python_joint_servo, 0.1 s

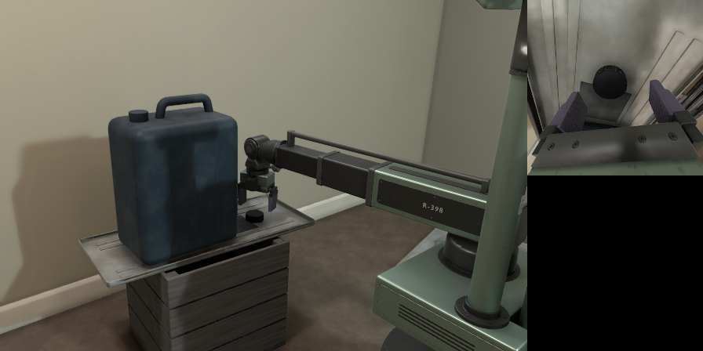R joints -6 136 136 0 -90 -108, 717 75 430, 0 0 -100, -91 -41 0, 94. Torso joints 143. Camera -337 917 1006, 73 -60 -34, -63 -78 2
arm.servo_j([-0.112, 0.136, 0.136, -0.002, -1.573, -1.883])
arm.gripper.move(0.094)
torso.move(0.143)

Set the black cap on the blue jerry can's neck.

arm.servo_j([-0.113, 0.137, 0.137, -0.002, -1.574, -1.882])
torso.move(0.145)
